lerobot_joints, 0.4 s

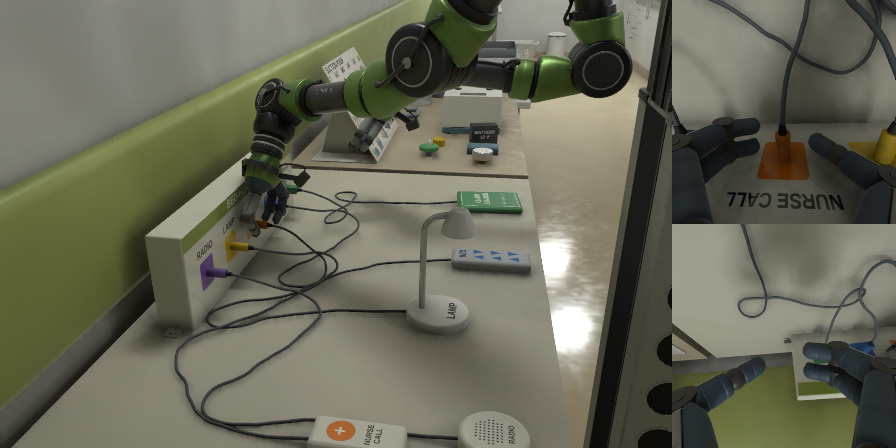R joints -1 -19 115 -44 -71 -71, 460 -286 143, 54 0 -84, 0 100 0, 36, tips 0 -27 129, 12 26 130, -12 26 131. L joints -31 30 48 -37 -90 -61, 587 1 62, 10 -5 -99, 13 99 -3, 47, tips 0 33 130, 12 -31 131, -12 -31 131. Torso joints 806. Base. Camera 205 1013 523, 21 -90 -39, -98 -22 -3
{"right_j1.pos": -1.5, "right_j2.pos": -19.2, "right_j3.pos": 115.5, "right_j4.pos": -43.8, "right_j5.pos": -70.8, "right_j6.pos": -70.9, "right_grip.pos": 28, "right_thumb_x.pos": 0.0, "right_thumb_y.pos": -26.7, "right_thumb_z.pos": 129.2, "right_index_x.pos": 11.5, "right_index_y.pos": 26.2, "right_index_z.pos": 130.5, "right_middle_x.pos": -11.5, "right_middle_y.pos": 26.1, "right_middle_z.pos": 130.8, "left_j1.pos": -30.5, "left_j2.pos": 30.4, "left_j3.pos": 47.9, "left_j4.pos": -36.9, "left_j5.pos": -90.1, "left_j6.pos": -61.0, "left_grip.pos": 37, "left_thumb_x.pos": 0.0, "left_thumb_y.pos": 32.8, "left_thumb_z.pos": 129.9, "left_index_x.pos": 11.5, "left_index_y.pos": -31.1, "left_index_z.pos": 130.7, "left_middle_x.pos": -11.5, "left_middle_y.pos": -31.0, "left_middle_z.pos": 130.6, "t1.pos": 805.8, "forward.pos": 0.0, "left.pos": 0.0, "turn_left.pos": 0.0}

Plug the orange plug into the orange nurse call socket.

{"right_j1.pos": -1.5, "right_j2.pos": -19.3, "right_j3.pos": 115.6, "right_j4.pos": -43.9, "right_j5.pos": -70.8, "right_j6.pos": -70.8, "right_grip.pos": 29, "right_thumb_x.pos": 0.0, "right_thumb_y.pos": -26.7, "right_thumb_z.pos": 129.0, "right_index_x.pos": 11.5, "right_index_y.pos": 26.2, "right_index_z.pos": 130.4, "right_middle_x.pos": -11.5, "right_middle_y.pos": 26.4, "right_middle_z.pos": 130.7, "left_j1.pos": -32.4, "left_j2.pos": 22.3, "left_j3.pos": 66.9, "left_j4.pos": -38.5, "left_j5.pos": -98.2, "left_j6.pos": -63.4, "left_grip.pos": 36, "left_thumb_x.pos": 0.0, "left_thumb_y.pos": 31.6, "left_thumb_z.pos": 129.6, "left_index_x.pos": 11.5, "left_index_y.pos": -31.3, "left_index_z.pos": 130.8, "left_middle_x.pos": -11.5, "left_middle_y.pos": -30.8, "left_middle_z.pos": 130.4, "t1.pos": 805.8, "forward.pos": 0.2, "left.pos": 0.0, "turn_left.pos": 0.0}
